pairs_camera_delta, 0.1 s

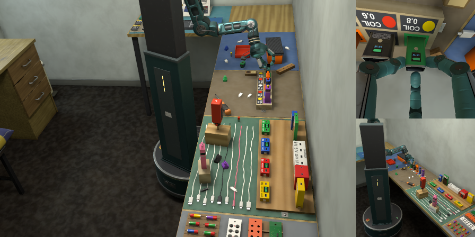R 502 -294 2028, 62 65 44, 46 -76 47, 28, tips 0 -27 152, 23 13 152, -12 7 148. Base. Camera 1148, -10 -79 -61

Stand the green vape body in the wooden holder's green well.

position x=+0 y=+4 z=+3 grip=-15 thumb thumb_x=+0 thumb_y=+9 thumb_z=-4 index index_x=-12 index_y=-7 index_z=-5 middle middle_x=+0 middle_y=+0 middle_z=+0 | base forward=+0 left=+0 turn_left=+0.0
